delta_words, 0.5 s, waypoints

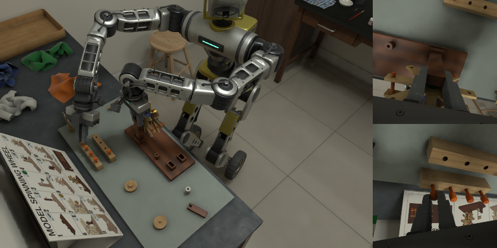R -377 865 634, -17 87 -47, 94 0 -34, 11. L -163 793 669, -2 100 -2, -66 0 75, 25. Base. Camera 938, 1 77 64, 100 -2 0

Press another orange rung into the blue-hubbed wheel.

R right 13 up 122 away 37 tipnear 5 cw 23 tipright 13 close 11 L right 1 down 3 away 2 tipaway 0 close 25 B500500500
